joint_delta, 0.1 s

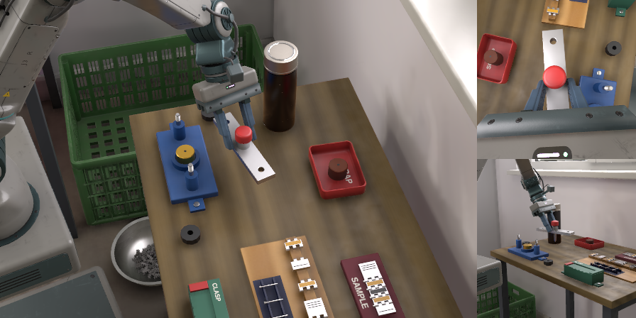R joints 13 28 23 115 -52 55 -49, 515 -69 107, 3 -49 -87, -100 -5 0, 36. Torso joints 431. Base. Camera 103 -978 1180, 27 60 -75, 90 -43 -2

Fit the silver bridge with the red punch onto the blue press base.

R466460515517566562562464 B500500500
